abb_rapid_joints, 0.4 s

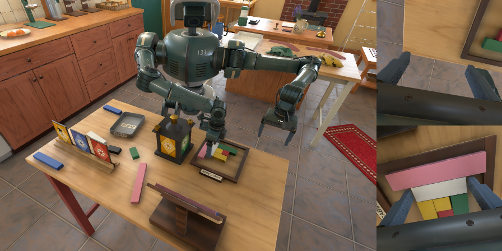R joints 92 -17 -108 74 -83 73 17, 369 166 831, 1 1 -100, -95 30 -1, 96. L joints 116 82 -113 113 -86 91 12, 378 400 940, 0 0 -100, -30 -95 0, 96. Torso joints 345. Base. Camera 1040 135 1510, -76 -10 -64, -16 99 3
T_ROB_R: MoveAbsJ [92.0,-16.5,-107.8,73.8,-83.3,72.6,16.6], vmax, fine, tool0;
T_ROB_R: g_MoveTo 96.2;
T_ROB_L: MoveAbsJ [116.4,82.1,-113.3,112.8,-85.6,91.0,12.3], vmax, fine, tool0;
T_ROB_L: g_MoveTo 96.2;
Set_torso [344.5];
Set_base [0.0,0.0,0.0];

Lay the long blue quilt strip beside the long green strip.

T_ROB_R: MoveAbsJ [94.1,-15.7,-105.7,73.1,-81.6,74.8,14.8], vmax, fine, tool0;
T_ROB_R: g_MoveTo 56.2;
